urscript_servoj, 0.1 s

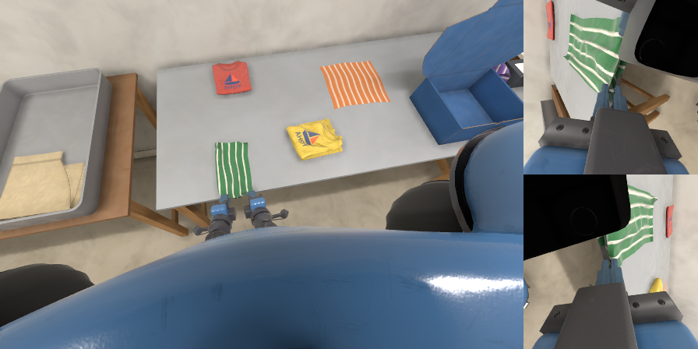R joints -61 -25 110 -49 -58 -11, 347 -25 810, 79 10 -60, 61 -6 79, 4. L joints -51 -32 115 -45 -49 -19, 348 78 813, 78 -10 -61, -62 -5 -78, 11. Torso joints 692. Base. Camera 88 -12 1594, 39 -8 -92, -20 -98 0
servoj([-1.0730, -0.4436, 1.9163, -0.8597, -1.0168, -0.1932]) # right
rq_move(243) # right
servoj([-0.8825, -0.5633, 2.0003, -0.7919, -0.8568, -0.3356]) # left
rq_move(226) # left
set_torso([0.692])
set_base([0.000, 0.000, 0.0000])

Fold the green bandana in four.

servoj([-1.0703, -0.4424, 1.9152, -0.8601, -1.0145, -0.1946]) # right
rq_move(238) # right
servoj([-0.8844, -0.5636, 1.9995, -0.7929, -0.8578, -0.3335]) # left
rq_move(229) # left
set_base([0.000, 0.000, 0.0002])
